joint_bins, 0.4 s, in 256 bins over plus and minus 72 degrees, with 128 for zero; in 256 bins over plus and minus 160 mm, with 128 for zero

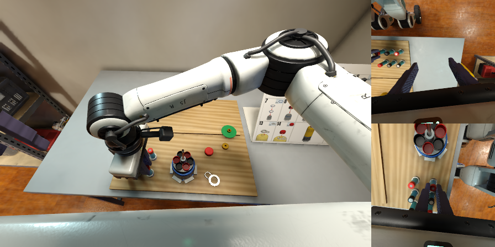R joints 90 -9 -99 98 -92 81 23, 290 115 882, 0 0 -100, -99 11 0, 17. L joints 122 89 -102 129 -77 105 -133, 300 373 1025, 0 0 -100, -9 100 0, 86. Torso joints 366. Base. Head -2 55. Camera 142 -3 1324, 57 -2 -82, -4 -100 0

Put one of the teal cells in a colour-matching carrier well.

130 128 131 129 130 130 128 22 128 128 128 128 128 128 128 171 128 128 128 128 128 128
